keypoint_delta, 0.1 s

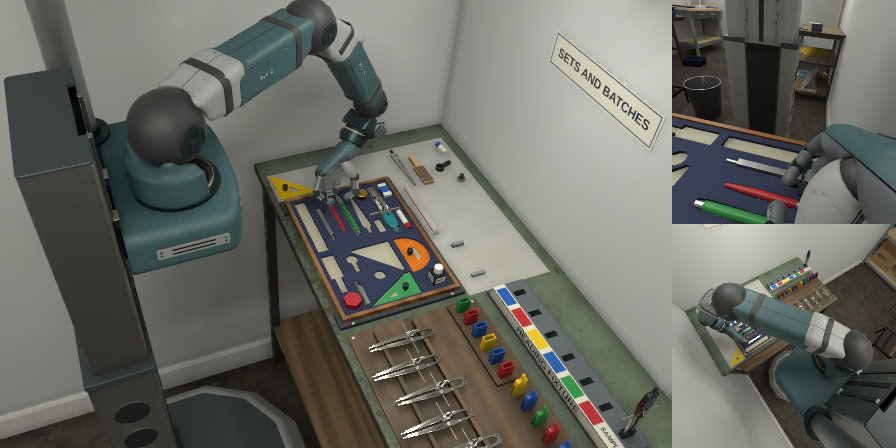R 40 1033 1126, 22 83 -51, -96 10 -25, 10, tips 18 29 107, 18 65 108, 6 44 74. Base. Camera 1893, 2 70 72, 100 -3 0

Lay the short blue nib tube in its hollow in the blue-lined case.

R521501528518481485511497498t500499500i500500500m500500500 B500500500
